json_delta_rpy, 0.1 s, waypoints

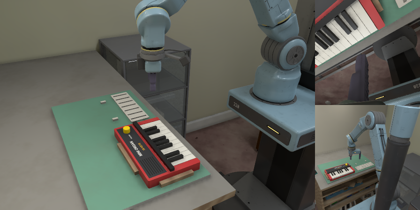R 544 -30 166, 0 0 -100, -35 -94 0, 72. Base. Camera 855 626 514, -39 -78 -49, -90 44 0

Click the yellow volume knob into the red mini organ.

{"arm": {"position": {"x": -19.9, "y": -0.5, "z": 11.5}, "rotation": {"roll": 0.1, "pitch": 0.2, "yaw": 0.0}}, "base": {"forward": -0.1, "left": -0.4, "turn_left": 0.0}}
